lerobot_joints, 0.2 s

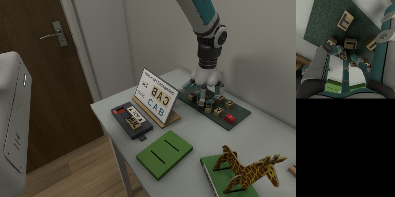R joints -13 65 74 0 41 112, 679 146 33, 0 0 -100, -15 -99 0, 30, tips 0 -23 147, 113 -37 129, 13 18 146, -14 20 147, -113 -37 129. Torso joints 832. Base. Camera 267 -270 482, 31 73 -61, 89 -45 -7
{"j1.pos": -13.1, "j2.pos": 65.0, "j3.pos": 73.5, "j4.pos": 0.3, "j5.pos": 41.3, "j6.pos": 111.5, "grip.pos": 19, "thumb_x.pos": 0.0, "thumb_y.pos": -22.9, "thumb_z.pos": 146.7, "index_x.pos": 112.8, "index_y.pos": -36.7, "index_z.pos": 129.1, "middle_x.pos": 13.4, "middle_y.pos": 18.2, "middle_z.pos": 146.2, "ring_x.pos": -13.6, "ring_y.pos": 19.6, "ring_z.pos": 146.8, "little_x.pos": -112.9, "little_y.pos": -36.8, "little_z.pos": 129.1, "t1.pos": 831.9, "forward.pos": 0.0, "left.pos": 0.0, "turn_left.pos": 0.0}

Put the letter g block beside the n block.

{"j1.pos": -13.1, "j2.pos": 64.7, "j3.pos": 73.6, "j4.pos": 0.3, "j5.pos": 41.5, "j6.pos": 111.5, "grip.pos": 9, "thumb_x.pos": 0.0, "thumb_y.pos": -17.9, "thumb_z.pos": 144.7, "index_x.pos": 107.9, "index_y.pos": -34.7, "index_z.pos": 134.1, "middle_x.pos": 11.4, "middle_y.pos": 16.2, "middle_z.pos": 145.2, "ring_x.pos": -11.6, "ring_y.pos": 15.5, "ring_z.pos": 144.8, "little_x.pos": -107.9, "little_y.pos": -34.8, "little_z.pos": 134.1, "t1.pos": 831.9, "forward.pos": 0.1, "left.pos": 0.0, "turn_left.pos": 0.0}
